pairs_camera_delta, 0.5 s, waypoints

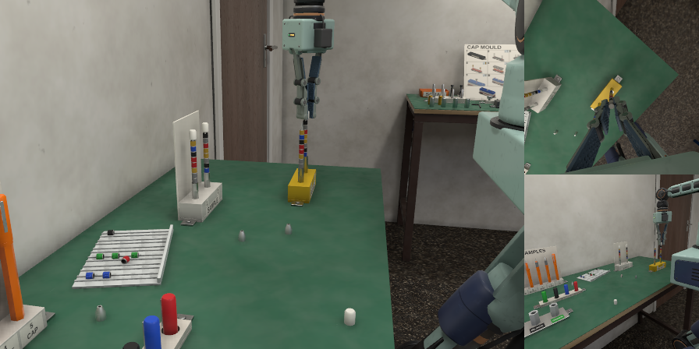R 94 -140 1024, 0 95 30, 75 -20 63, 12. Base. Camera 340, 0 -96 -29

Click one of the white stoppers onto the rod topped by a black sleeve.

position x=+0 y=-3 z=-1 grip=-12 | base forward=+0 left=+0 turn_left=+0.0
